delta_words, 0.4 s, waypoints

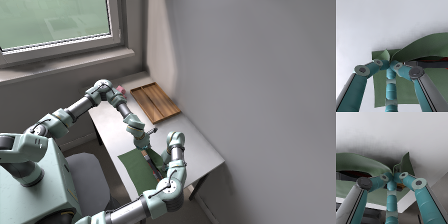R 94 964 458, -11 98 -14, 41 -9 -91, 0, tips 0 -7 147, 6 6 147, -5 3 148. L -30 945 572, 21 97 13, 87 -12 -48, 0, tips 0 4 148, 9 -8 147, -5 -5 148. Base. Camera 1788, 8 73 67, 99 -11 0

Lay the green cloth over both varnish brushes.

R left 3 up 19 near 12 tipaway 8 cw 9 tipright 8t500508496i491493495m509494494 L up 5 away 1t500491496i492507495m509506494 B500500500
